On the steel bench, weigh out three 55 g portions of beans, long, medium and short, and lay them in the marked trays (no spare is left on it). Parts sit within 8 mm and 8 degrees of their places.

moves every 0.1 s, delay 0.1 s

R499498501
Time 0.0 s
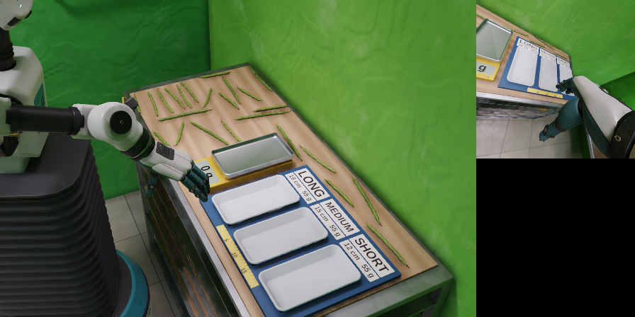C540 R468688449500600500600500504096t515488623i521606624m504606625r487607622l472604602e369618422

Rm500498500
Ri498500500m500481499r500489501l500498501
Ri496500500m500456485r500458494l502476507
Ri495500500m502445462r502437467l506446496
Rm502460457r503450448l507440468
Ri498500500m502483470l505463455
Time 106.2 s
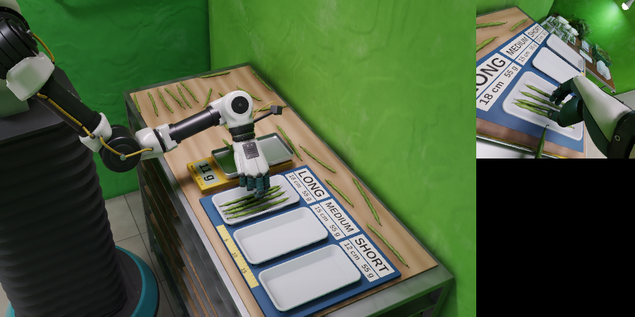C540 R514723489502600501537500407015t515532624i524562626m506562625r490540566l479539559e427694492

R490485522500468500500
R490489522499468500500
R490491522499467500500
R490493523500467500500
R490493522500468501500
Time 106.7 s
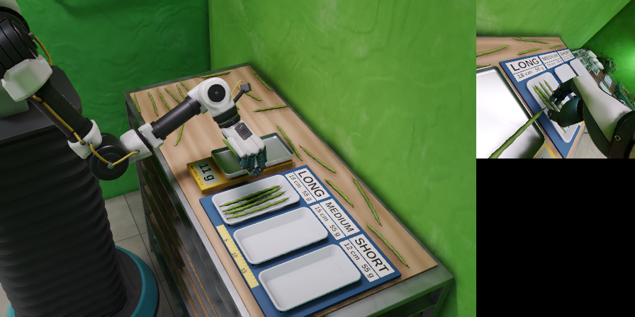C540 R508716501501600500584499446015t515532624i524562626m506562625r490540566l479539559e417700489

R490493522500468501500
R490493522500467500500
R490494522500468500500
R491495522500468500500
R491497520500470500500
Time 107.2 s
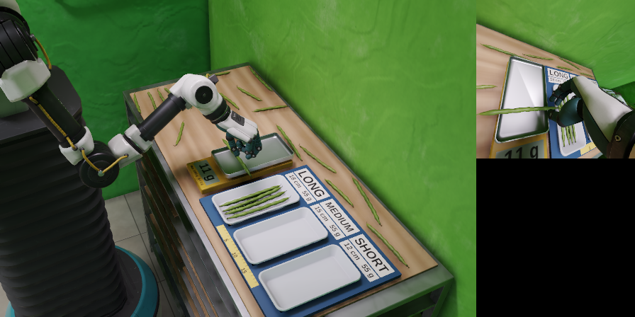C540 R504713512500600500600500498015t515532624i524562626m506562625r490540566l479539559e414701485

R492499518500473500500
R493503516500477500500
R495510510501486500500
R497515505501493500500
R498511502500497500500
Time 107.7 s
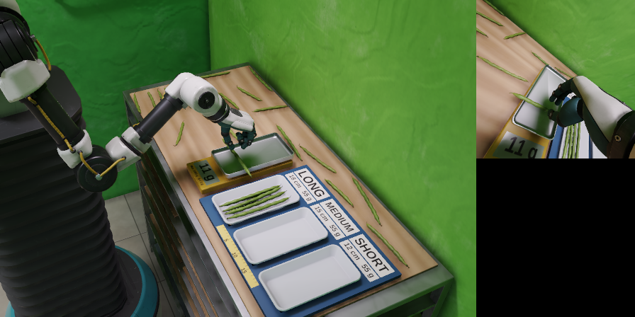C540 R501715521500600500591500542015t515532624i524562626m506562625r490540566l479539559e413701482

hold
R499499501
hold
R499499500t500498500i500502500m500503500
R498504500500502500500
R497510499
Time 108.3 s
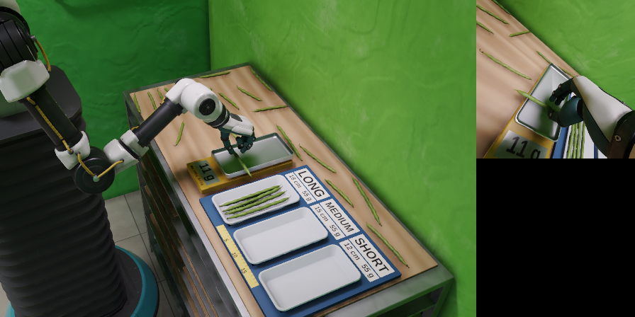C540 R500718521500600500590500544016t515531624i524563626m506562625r490540566l479539559e412702481

R497511500
R498508500500501500500
R499504501
R499501501
hold
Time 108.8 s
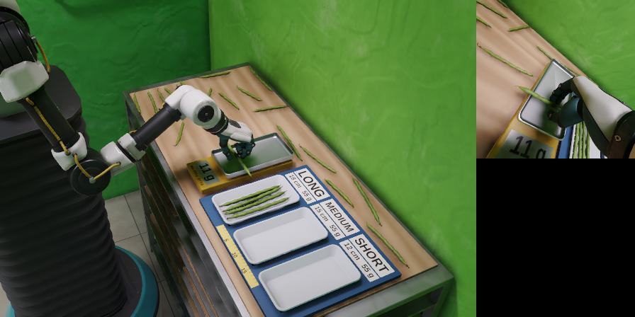C540 R500723521500600500591500542020t515530624i524564626m506565625r490540566l479539559e409703481

hold
Rt500505500i500494500m500495500
hold
Ri500493499m500495500
Rt500504500i500493499m500495500
Ri500494500m500495500
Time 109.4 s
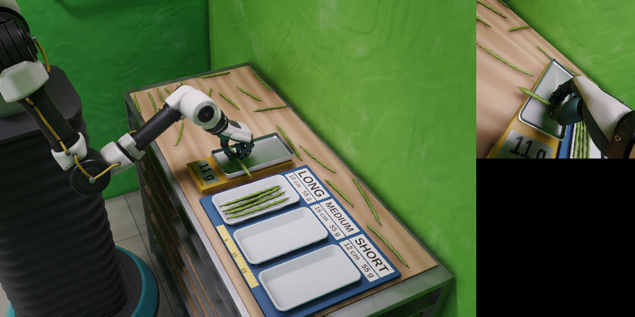C540 R500724521500600500591500542009t515534624i524557625m506559625r490540566l479539559e409703481

Rt500499500i499500500m500494500
Rt500503499i499499499m500499499
Rr500500498l500500499
R500493498500503499500m500501499l500501498
R502482493500508499500r500501498
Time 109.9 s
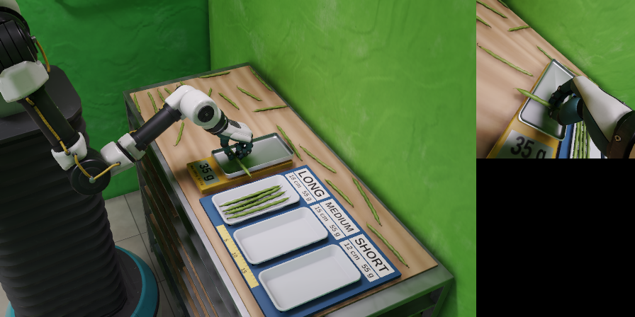C540 R500724521500600500591500542008t515534624i524556625m506557626r490540565l478539559e409703481

R505480485500516500500
R508488477500525500500
R510496472500531500500
R511500470500533500500
R511502470500533500500
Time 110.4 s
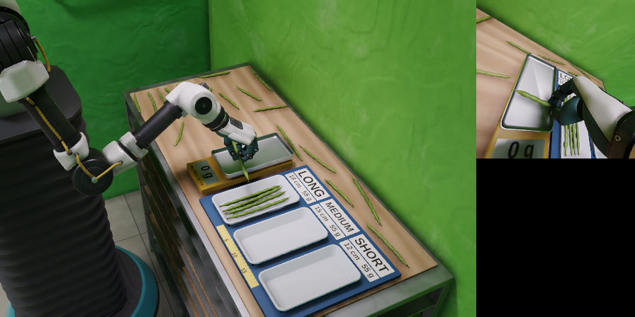C540 R503718511500600500600500508008t515534624i524556625m506558626r490541563l478540557e411702480

R510503470499533500500
R511503470499533500500
R511503470500533500500
R511503470500533500500
R510504471499532500500
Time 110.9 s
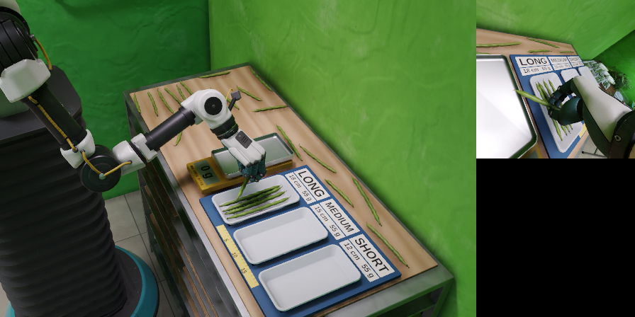C540 R510720493500600501582500443008t515534624i524556625m506558626r490541563l478540557e419698481

R509504474499529500500
R508503477499526500500
R506504482500521500500
R504507488500514500500
R501507493500508500500
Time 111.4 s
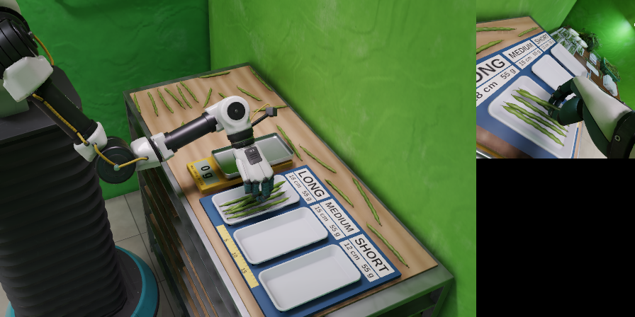C540 R515723481500600500548500413008t515534624i524556625m506558626r490541563l478540557e427694482

hold
Rt501503499r500500499l501500499
hold
hold
R497501506499506500500
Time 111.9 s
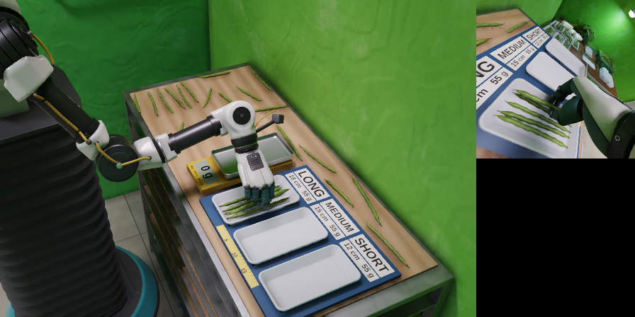C540 R516725479500600500542500409008t515535624i524556625m506558626r490541563l479540557e428693483

R494504510499512500500
R495508510500510500500
R497510506500506500500
R498506502
hold
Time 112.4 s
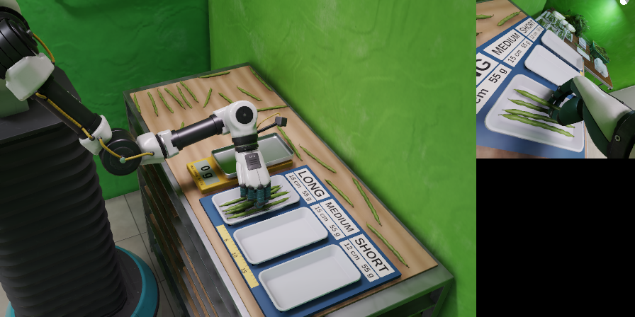C540 R514729482500600500529500404008t515535624i524556625m506558626r490541562l479540556e429693488

hold
hold
Rt501502500
Rt500501500i500499500
Rt500499500i500501500m500501500
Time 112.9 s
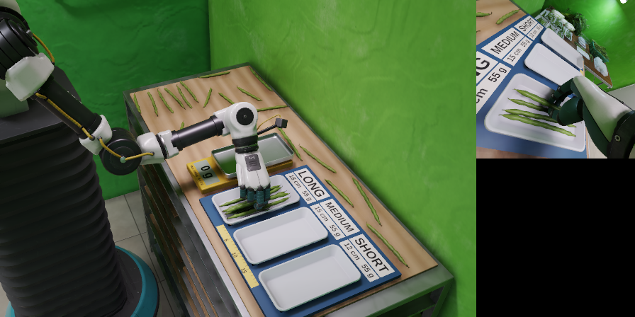C540 R514730482500600500529500404008t515534624i524556625m506558626r490541562l479540556e429693489

Rt500497500i500503500m500504500
Ri500503500
Ri500505500m500503500
Rt500500499r500500502l500500502
Rt500501500
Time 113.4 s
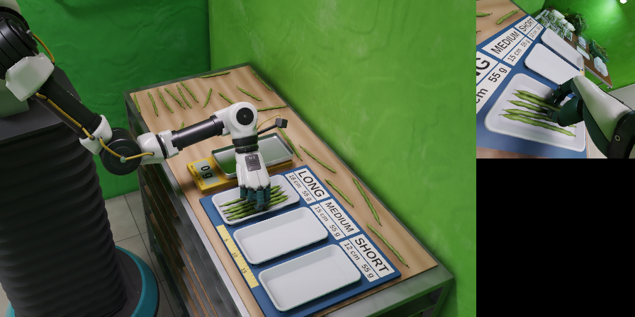C540 R514730482500600500529500404015t515531624i524560625m506562625r490541562l479540557e429693489

R498497501r500500502
R498490501r500500502l500499501
R499480500
R499470500r500499501l500499501
R499466500
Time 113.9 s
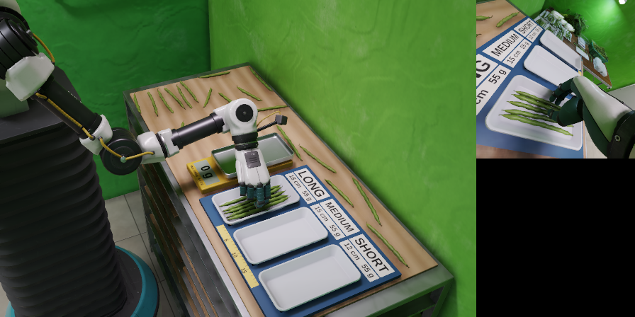C540 R514726482500600500529500404015t515532624i524562625m506562626r490541566l479539559e429692488

R498468501
R498473501
R499483500
R499493500
hold
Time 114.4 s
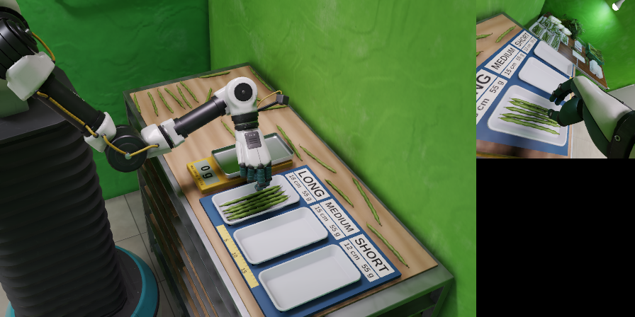C540 R514712482500600500529500404015t515532624i524562625m506562626r490540566l478539559e433690488

hold
R489506502500498499500t500505500i500495500m500495500
R480513504500496499500
R475517504500495500500t500505500i500494500m500494500
R475517504500494500500t500505500i500494500m500494500
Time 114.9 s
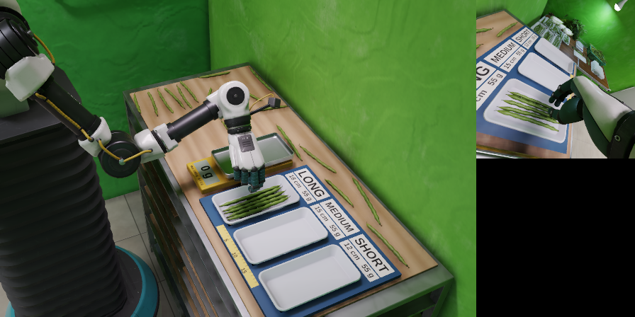C540 R509716483501600500533500405007t515536625i524558626m506558626r490540566l478539559e428693486

R475518505500494500500t500505500i500494500m500494500
R477518505500495500500t500505500i500495500m500495500
R482516504500496500500t500504499i499497499m500497499
R488513502t500507498i499496498m500496498r500500497l501501498
R493507501500499500500t500506498l501500497
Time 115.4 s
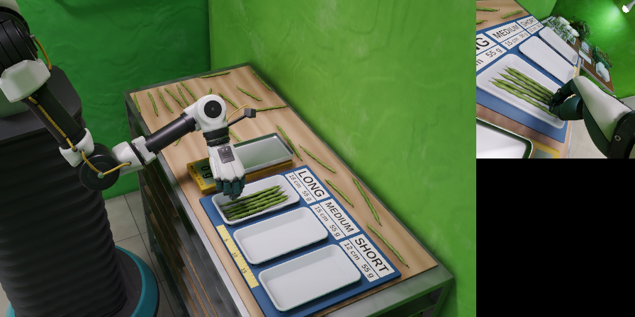C540 R498726485501600500541500409000t515542625i524551626m506551626r490540566l479539559e415701483

Rt500505499r500500497l501500497
Ri499497500r500501498l500501498
hold
Rt500503498i499497499m500498499r499501499l500501499
Rt500503499i500498499l500500501
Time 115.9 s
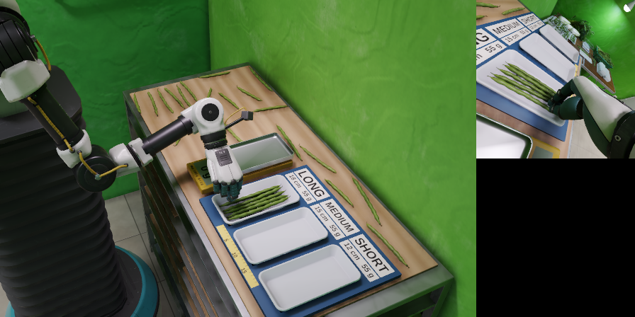C540 R497727485501600500542500409000t515542625i524551626m507551625r490541562l479540556e413701483

Rt500503499i500500499m500499499r500500501
Rt501500499i500503500m500503500r500500502
Rt501496499i501508500m500506500r500500502l500499503
Rt500495499i501508500m500507500r500500502
Rt500496500i501508500r500500502l500500502
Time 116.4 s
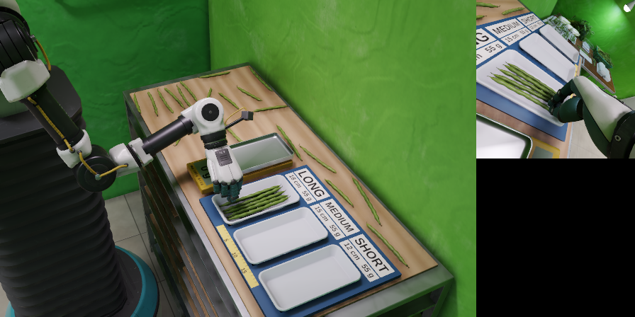C540 R497727485501600500542500409000t515539624i523552626m507555625r490541564l478539558e413701483

Ri500505500r500500502
R499500501
R499502501l501500500
R499504500
R499504500
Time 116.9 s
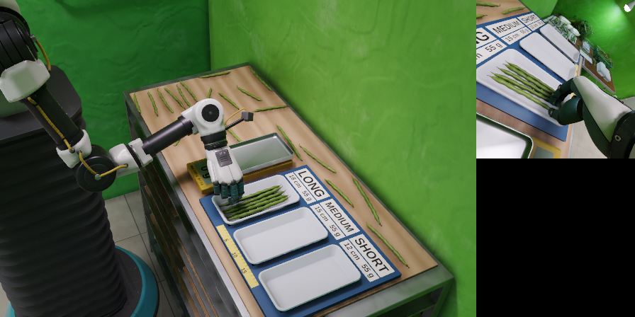C540 R497728485501600500542500409008t515535624i524558625m507558625r490541566l479539559e413701483

R499504501
R499504501
R499504501
R499503501
hold
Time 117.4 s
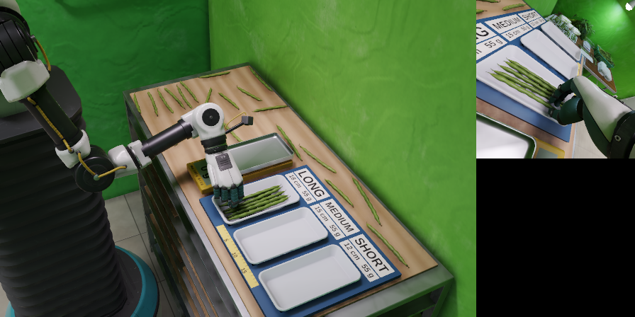C540 R497731485501600500542500409007t515536624i524558625m507558625r490541566l479539559e412702483

hold
Rt500499500
Rt500498500
Rt500504500i500496500m499495500
Rt500503500
Rt500504500i500496500m500495500
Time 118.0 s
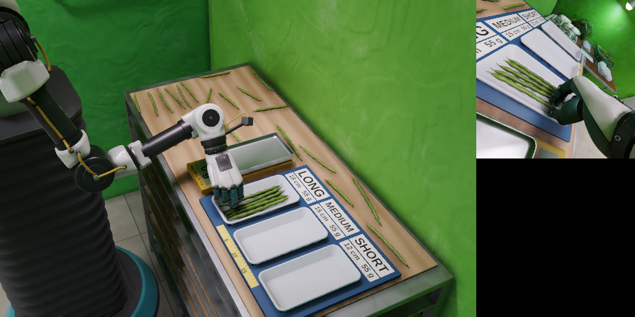C540 R497732485501600500542500409004t515537624i524556625m506556625r490541566l479539559e412702483

Rt501500500i500499500m501500500
Rt500502499m500500499r500500499l500500499
Rr500500498l500500498
R500497500t500504499i499498499m500498499r500500497
R500495500500499500500t500503500l500500498
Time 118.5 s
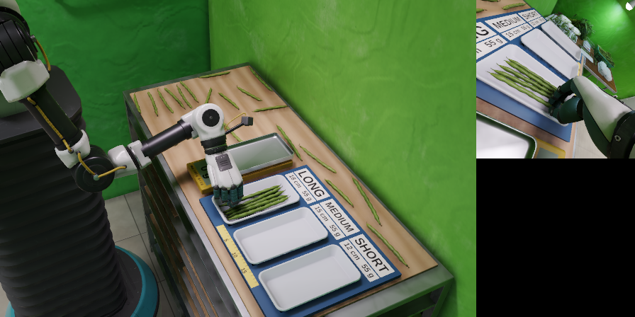C540 R497732485501600500542500409002t515538624i524556626m506554625r490541564l479539558e412702483

R500495499500498500500
R500496497500498500500
R501497497500498500500
hold
hold
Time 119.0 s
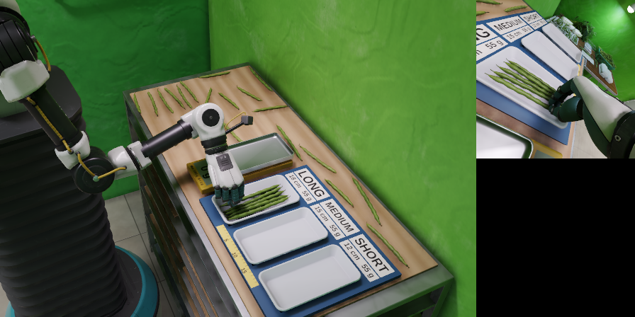C540 R498730484500600500544500410000t515541624i523554625m507553624r490540563l479539557e412702481

hold
R501488503
R505478505
R514479511500501500500
R522485518
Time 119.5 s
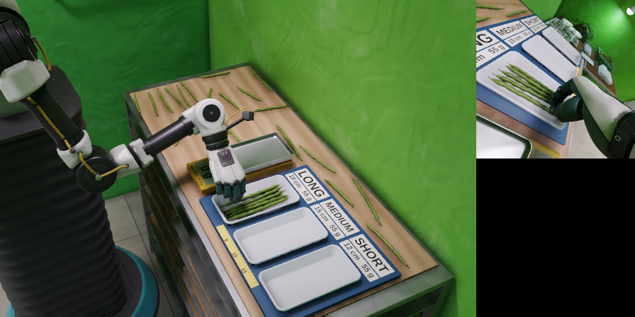C540 R499726485500600500545500410000t515541624i523554625m507553624r490540563l479539557e414701482

R526490521500501500500
R525493520500501500500
R520494516500501500500
R514495512
R507496507500501499500
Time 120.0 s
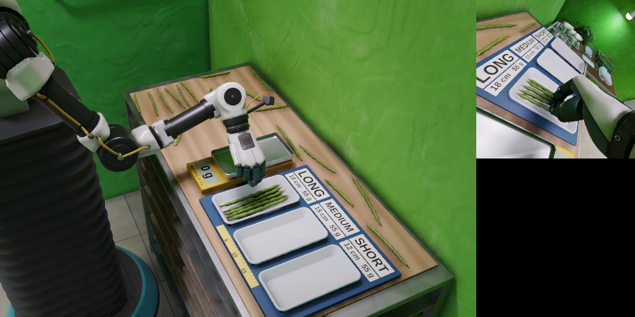C540 R511721494500600500543500410000t515541624i523554625m507553624r490540563l479539557e426694495

hold
hold
hold
Rt504502500i501505502m500500501
Rt526512496i504526504m500516506r500499506l501500501
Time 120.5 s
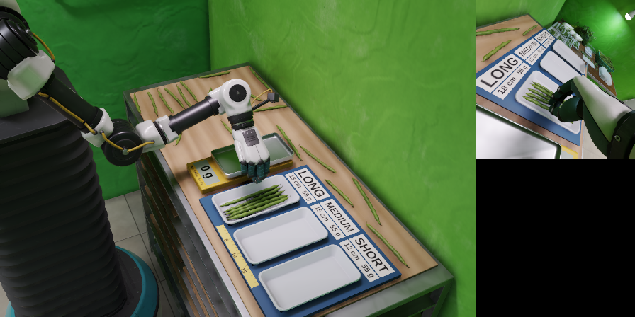C540 R514721496500600500542500409000t515541624i523554625m507553624r490540563l479539557e428693497

Rt543527484i505562494m501545507r499506535l501498513
Rt542540469i503575476m499582489r494546556l493518541
Rt520546459i501559469m497574478r494593535l484558542
Rt498538465i498530477m497548475r494591501l480581513
Rm498518486l487560491
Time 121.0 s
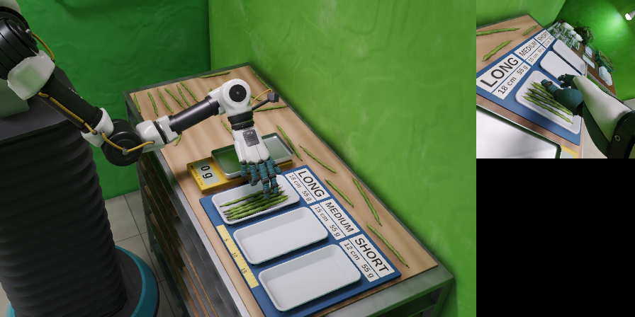C540 R514721496500600500542500409035t567589587i528638603m505639615r485608620l467575605e428693497

Rt492508495i498499501m499504496r499515491l496524487
Rt498494505i493476520m499478514r500495504l500503497
Rt496479512i490445529m499431516r502456517l502483509
Rt486466511i493421522m501404483r505415496l511442508
Rt473457502i498432506m503426454r506417459l516426479
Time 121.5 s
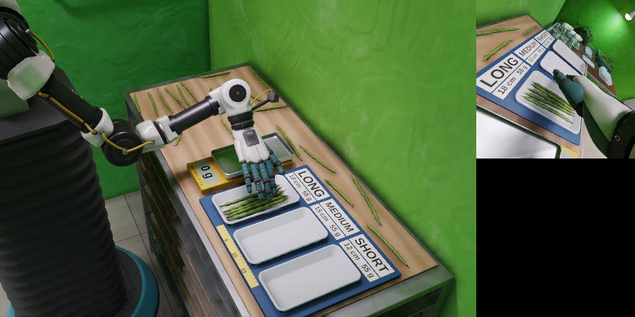C540 R514721496500600500542500409008t556595583i520618619m503618624r484623614l460612594e428693497

Rt471462494i501459497m502467457r505452447l513446459
Rt480475494
Ri500496499m500498493l503498485
Ri500498499m500500495r500500497l501500495
R499499500500496500500t498498499i500498499
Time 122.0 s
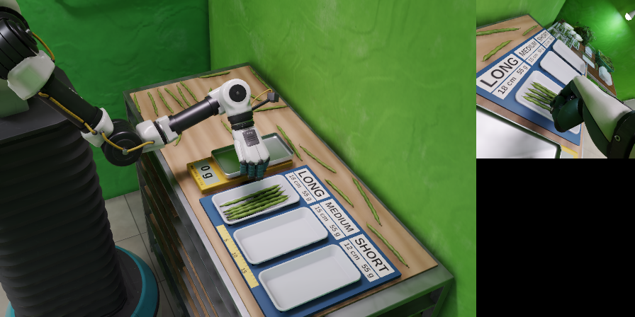C540 R514721496500600500542500409000t523545582i517550625m506543577r490540567l477538562e428693497

R499500500500488500500
R498501500500480500500t499500499i499501500
R498502500500475500500i499502501
R499502501500472500500i500502501
R499502501500471500500
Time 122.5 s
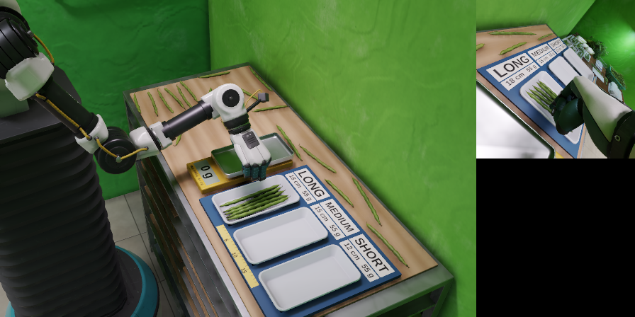C540 R514722496500600500568500427000t521544580i517547624m506544574r490540566l478538560e422697490

R499502501500470499500
R499503501500470499500
R499503501500471500500
R499503500501472500500
R500503500501474500500
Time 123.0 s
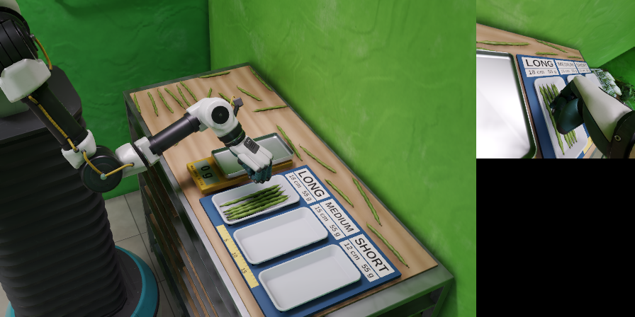C540 R514725496500600499597500474000t521544580i518548625m506544574r490540566l478538560e417698474

R499503500500478500500
R499504501500483500500
R499508501500488500500
R499507501501493500500
hold
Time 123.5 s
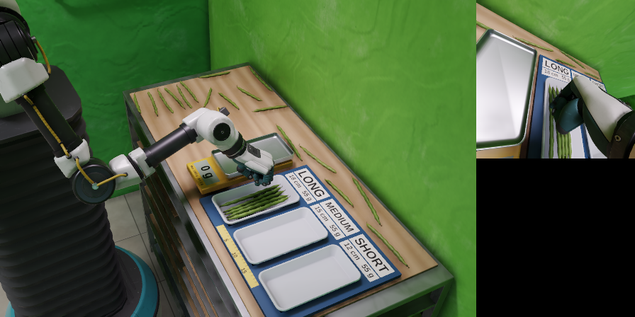C540 R514728496500600500600500506000t521544580i518548625m506544574r490540566l478538560e416697467

hold
hold
R499500500
R500502500
R500504499
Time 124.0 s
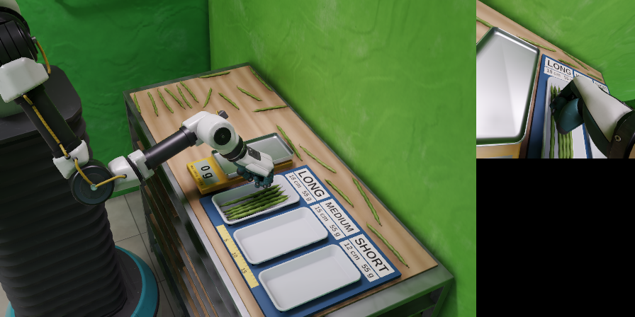C540 R514730496500600500600500509000t521544580i518548625m506544574r490540566l478538560e416697466

R500504500
R500504500499500499500
R501502500
R501502500500500500500
R502501500
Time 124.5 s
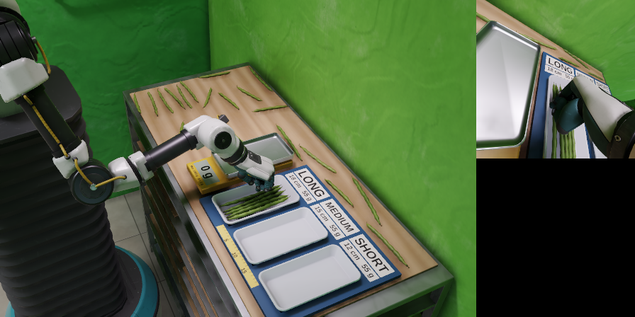C540 R515732495500600500600500509000t521544580i518548625m506544574r490540566l478538560e415697466

R502500500
R502499500
R501499500
hold
hold
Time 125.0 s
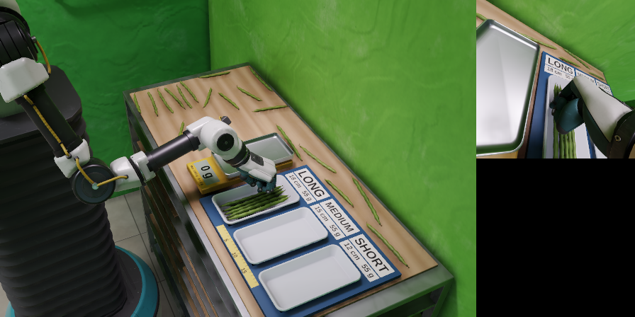C540 R516733495500600500600500509000t521544580i518548625m506544574r490540566l478538560e416697467

R499487501i499500500
R498475502
R498464503
R497460503
R497463501
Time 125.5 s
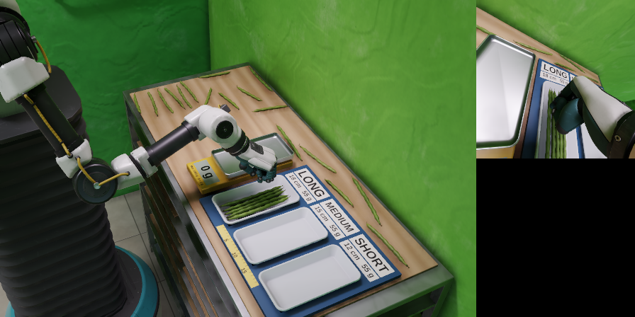C540 R515719496500600500600500508000t521544580i517548624m506544574r490540566l478538560e419694464

R497472501
R499483501
R499493501
hold
hold
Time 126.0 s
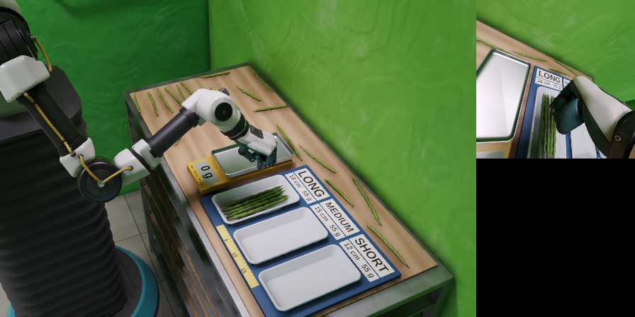C540 R515712496500600500600500509000t521544580i517548624m506544574r490540566l478538560e422692463

Ri500501500
Rt500500507i499509502
Rt498491529i498527504
Rt495468543i496547502
Rt495449533i499547498l501501500
Rt496456514
Rt499473500
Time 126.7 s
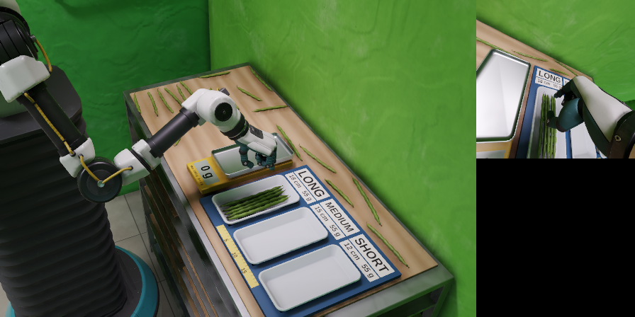C540 R515712496500600500600500509035t517516623i514587628m506544574r490540566l478539560e422692463

Ri500511497
Rt500495499
hold
B500499503
B499497512
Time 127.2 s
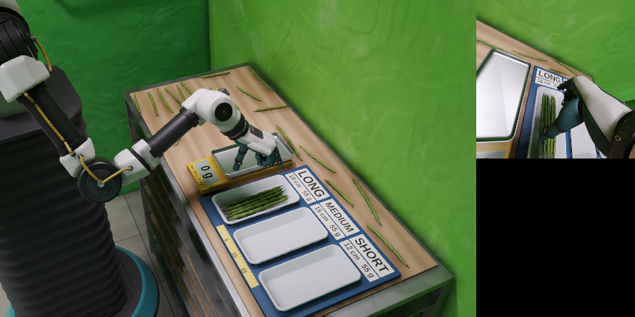C540 R515712496500600500600500509072t515488623i515605624m506544574r490540566l478539560e422692463

B498493527
B496490541
B495487553
B495484563
B495482569
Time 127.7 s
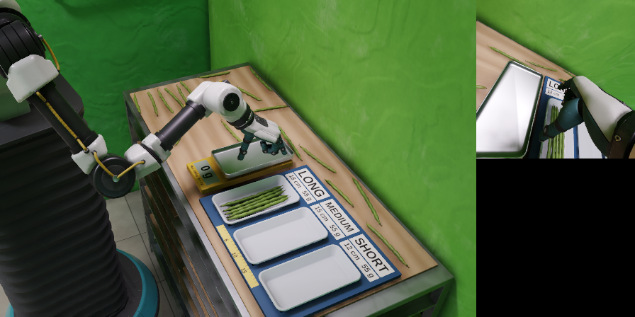C540 R519712514500600500597500523072t515488623i515606624m506544574r490540566l478539560e433692469

B495481571
B495482571
B495483566
B495485559
B496488549
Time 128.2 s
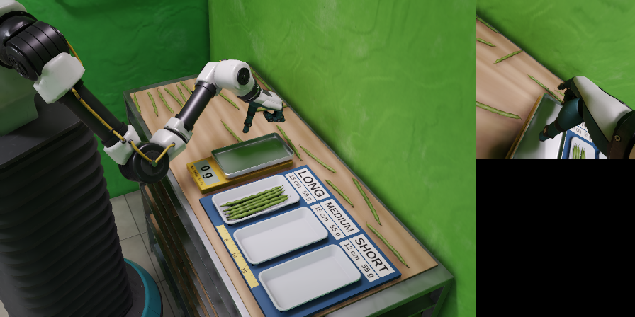C540 R520712547500600500588500547072t515488623i515606624m506544574r490540566l478539560e448693481

B497491537
B498494523
B499498509
hold
hold
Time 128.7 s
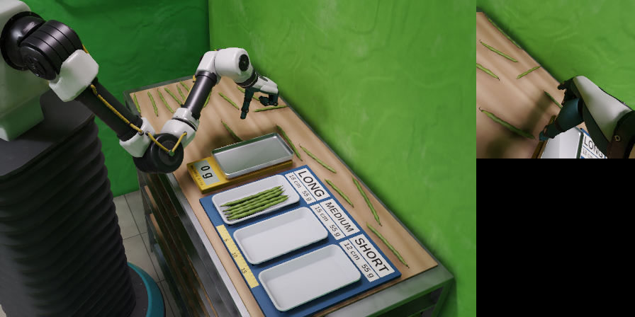C540 R517712560500600500583500556072t515488623i515606624m506544574r490540566l478539560e452693486

hold
hold
R498500500t500501500i500499500
R488508501500501500500t500511502i500489502
R478517501t500515501i500488501
